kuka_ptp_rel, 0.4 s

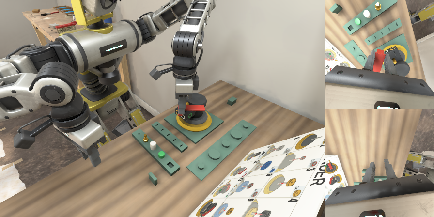R joints 98 74 -85 126 -80 99 -41, 337 -286 931, 0 1 -100, -100 -8 0, 27. L joints 123 13 -117 99 121 -70 109, 399 18 928, 0 0 -100, -60 80 0, 26. Torso joints 319. Base. Camera 639 -371 1289, -50 60 -63, 78 63 -1

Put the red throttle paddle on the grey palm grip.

R: PTP_REL {A1 0.06, A2 0.00, A3 0.05, A4 -0.01, A5 0.08, A6 0.07, A7 0.00}
L: PTP_REL {A1 6.64, A2 3.85, A3 -6.42, A4 7.38, A5 3.20, A6 5.10, A7 27.56}
L: GRIP(17.5)
